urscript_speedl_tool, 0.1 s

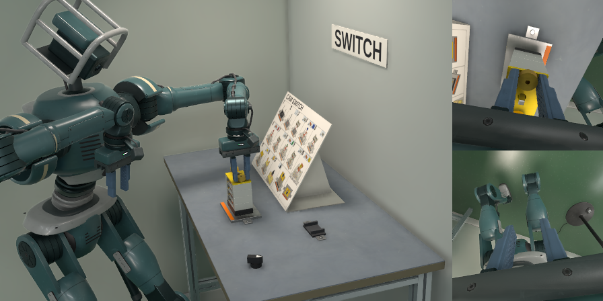R -309 563 1289, -14 99 9, -57 -1 -82, 33. L -1 653 1531, 0 100 -1, -97 0 -26, 25. Base. Camera 1586, -2 35 94, 100 7 0

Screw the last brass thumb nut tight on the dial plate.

speedl(in_tool([0.000, 0.000, 0.000, 0.00, 0.00, 0.00]), a=5) # right
rq_move(178) # right
speedl(in_tool([0.000, 0.000, 0.000, 0.00, 0.00, 0.00]), a=5) # left
rq_move(208) # left
set_base([0.000, 0.000, 0.00])
